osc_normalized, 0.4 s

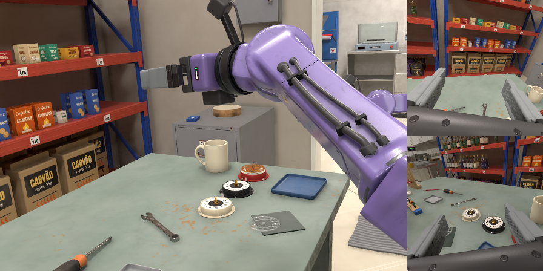R 486 -201 200, 72 68 -13, 69 -72 8, 94. L 550 303 382, 97 -24 -10, -24 -97 -5, 94. Camera 169 807 444, 53 -81 -25, -84 -53 -6

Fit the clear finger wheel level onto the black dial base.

[0.134, 0.444, -0.108, -0.285, 0.057, 0.318, -1.00, 0.000, 0.000, 0.000, 0.000, 0.000, 0.000, -1.00]
